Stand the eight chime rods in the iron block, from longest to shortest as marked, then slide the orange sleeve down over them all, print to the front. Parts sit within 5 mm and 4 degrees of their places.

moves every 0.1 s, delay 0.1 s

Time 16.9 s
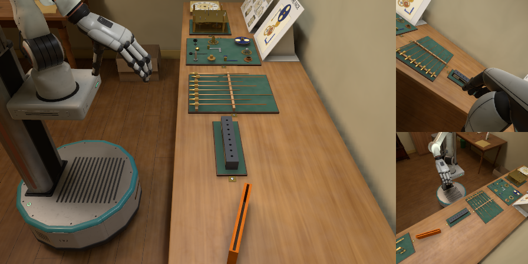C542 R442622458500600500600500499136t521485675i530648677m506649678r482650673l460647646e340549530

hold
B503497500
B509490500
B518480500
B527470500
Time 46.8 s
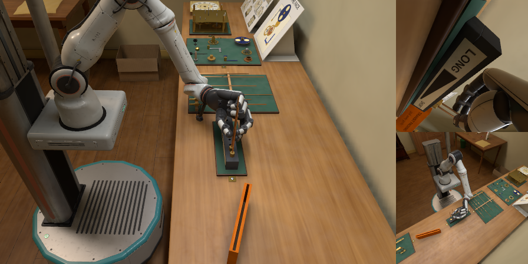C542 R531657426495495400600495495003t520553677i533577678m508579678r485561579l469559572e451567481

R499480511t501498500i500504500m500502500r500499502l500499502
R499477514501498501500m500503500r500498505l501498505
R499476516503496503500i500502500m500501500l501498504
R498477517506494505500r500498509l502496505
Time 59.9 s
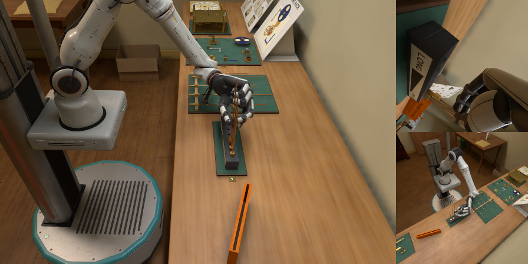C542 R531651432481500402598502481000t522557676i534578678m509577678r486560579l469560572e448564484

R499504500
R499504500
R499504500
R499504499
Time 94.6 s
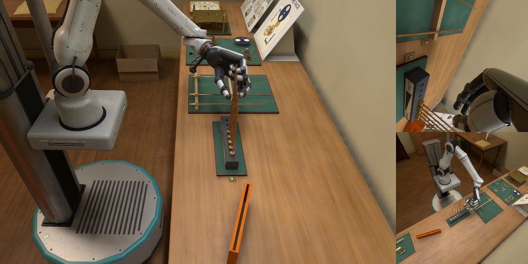C542 R532645463508527404597522514008t521552677i533582678m509582678r486557594l469556584e426552484

R495497514512489510500l501499501
R495498513512489510500l501499501
R495498513513489509500t500499500
R495499513513489509500
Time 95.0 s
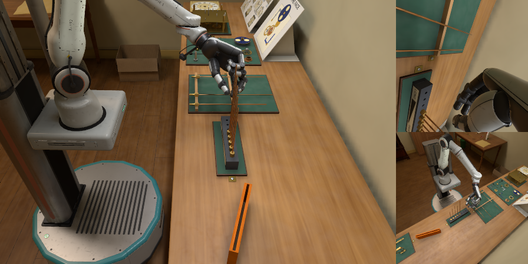C542 R531646470518544412588532534009t521552677i533582678m509582678r486557594l470555585e414548478

R494500513512489509500
R494501513512489510500
R495503512513489510500
R496503511513489510500
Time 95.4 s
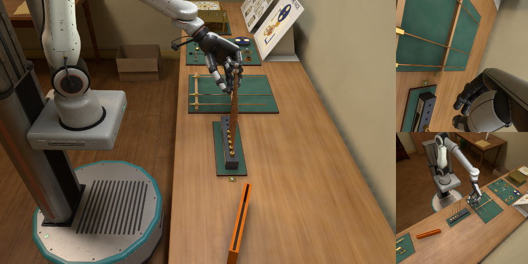C542 R529648476525558423577536552009t521551677i533582678m509582678r486557594l470555585e406546473

R495504510512489509500
R495504510512490509500
R496505509512490509500
R497506509511490509500
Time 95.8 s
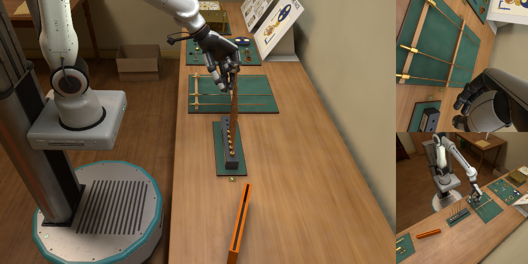C542 R527651483528575439560536571009t521551677i533582678m509582678r486557594l470555585e403546471

R496508508511490509500
R496509508512489510500
R496510507512489511500
R497510507512489511500
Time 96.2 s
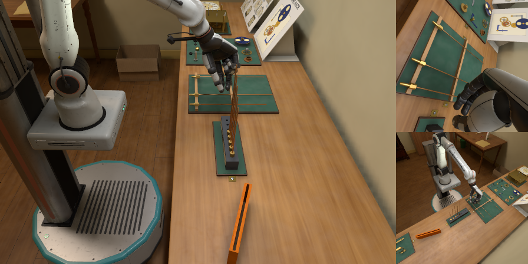C542 R525655488525586456542531585009t521551677i533582678m509582678r486557594l470555585e406546471

R497512506512489510500
R498512505513489510500
R498513504512489510500
R498514503512489511500
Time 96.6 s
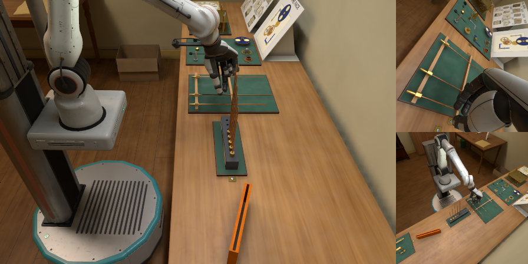C542 R524660491520594473525522594009t521551677i533582678m509582678r486557594l470555585e415548470

R498515502512489511500
R499516501512489510500
R499515500511490510500
R500513499509491509500
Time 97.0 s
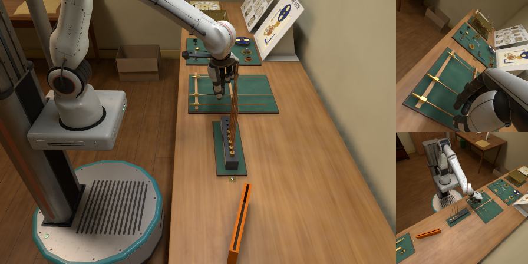C542 R524667493509599492506508600009t521551677i533582678m509582678r486557594l470555585e430553468

R500510499507493507500
R499507499505496504500
R499503500502498502500
hold
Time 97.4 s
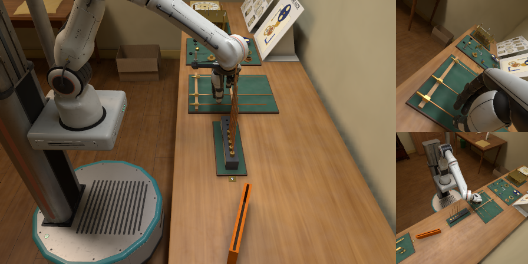C542 R523670493502600500498501600009t521551677i533582678m509582678r486557594l470555585e437556466

hold
R499503500501500500500
R499507500501499500500
R498512500
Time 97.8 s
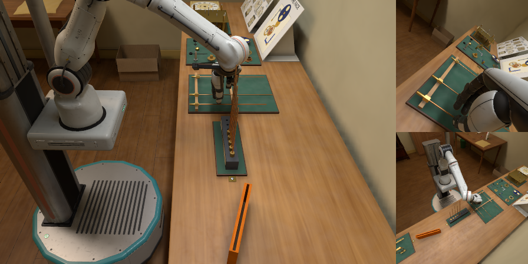C542 R524672494502600500497500600009t521551677i533582678m509582678r486557594l470555585e439557466

R499514500500499500500
R499513500
R499509500t500504500i500498500m500498500
Rt500506500i500495500m500496500
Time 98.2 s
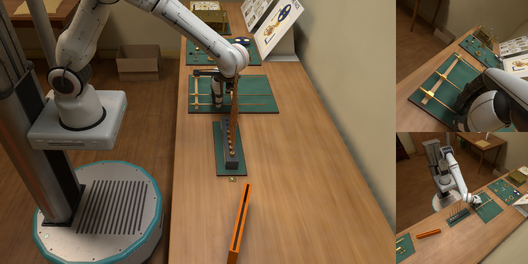C542 R523678494501600500496500600006t521553677i533581678m509581678r486557594l470555585e442559466

R500500500t500506500m500496500
Rt500506500i500495500m500496500
Rt500502499i500499500m501500500
Rt501508497i499497498m500498498r500500498l500501498
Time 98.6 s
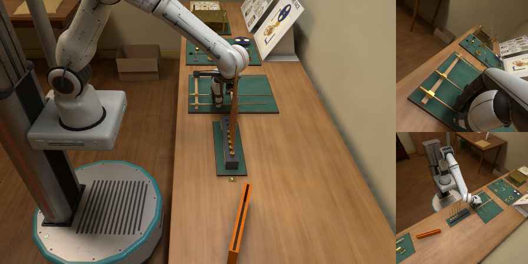C542 R524678494502600500496500600001t521556677i534578679m509578678r486557594l470555585e442559466

Rt501513495i498494497m500495497r500500496l501500496
Rt502516494i498492497m499493497r500500496l501501496
Rr500500496l501501496
Rt502514495r500500496l501501496
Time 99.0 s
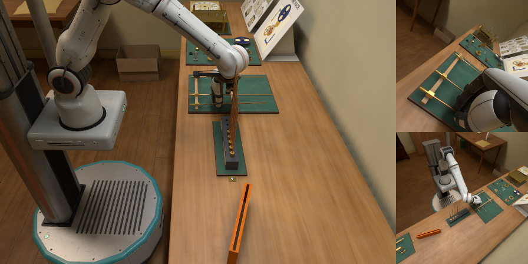C542 R524678494502600500496500600000t521558676i533578678m509578678r486557589l470556580e442559466

R499496499r500500496
R499492499r500501496l500501497
R499487499499501499500r500501496l500501497
R499483498498503498500
